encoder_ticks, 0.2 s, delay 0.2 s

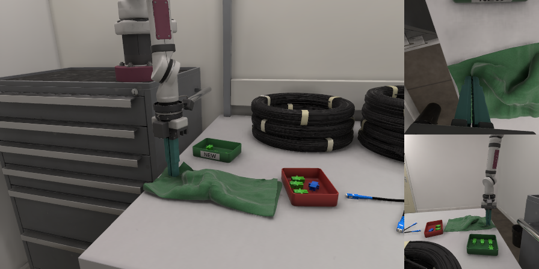R joints 8 77 94 -1 10 52, 374 -52 776, 2 0 -100, 90 43 2, 2. Camera 978 -285 1085, -84 44 -32, 47 88 -3
2140,2919,3117,2042,2162,2640,2

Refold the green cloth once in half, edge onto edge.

2134,2884,3136,2031,2183,2647,0
